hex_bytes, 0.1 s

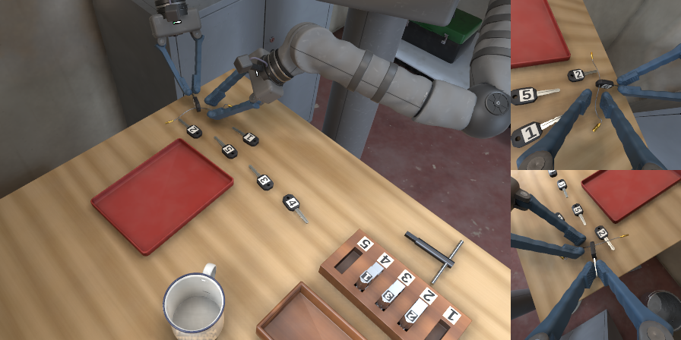R -121 646 733, 21 82 -54, -93 0 -36, 1. L -68 658 690, -74 67 5, -22 -31 93, 17. Camera 1586, 2 78 62, 100 -3 0

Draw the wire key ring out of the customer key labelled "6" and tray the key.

800800800800800800FFF800800800800800800FFB
